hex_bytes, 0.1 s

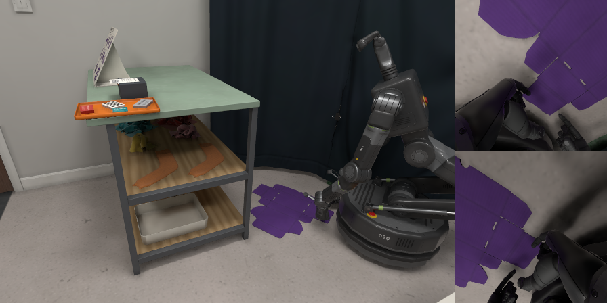R 696 1075 1445, -64 38 -67, 25 93 28, 51, tips 15 1 124, 15 90 124, 6 44 75, -10 40 66, -22 39 60. L 633 1077 1347, 64 40 66, 27 -92 29, 52, tips 15 -1 124, 15 -92 125, 6 -44 74, -10 -40 66, -22 -39 60. Base. Camera 1148, 1 44 90, 100 -2 0

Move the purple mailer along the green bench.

7F882F81772F7967D090B8018057EF80080080080080080080080080080080080080F7DC81B8B88727D59708017D081080082282F8007FD7EF800800800800800800800800800
